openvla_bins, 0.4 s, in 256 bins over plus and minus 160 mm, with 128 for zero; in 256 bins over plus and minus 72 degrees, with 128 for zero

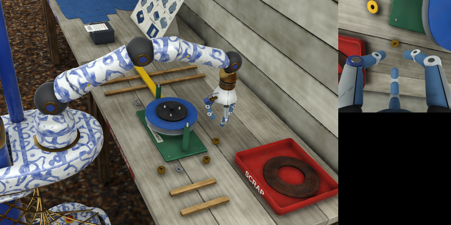R 198 23 1528, -7 79 60, -12 -61 79, 41, tips 0 -29 146, 25 14 146, -25 14 146. Base. Camera 1063, 6 -79 -61

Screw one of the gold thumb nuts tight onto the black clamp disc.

127 151 145 129 119 121 75 128 128 128 128 128 128 128 128 128 128 128 128
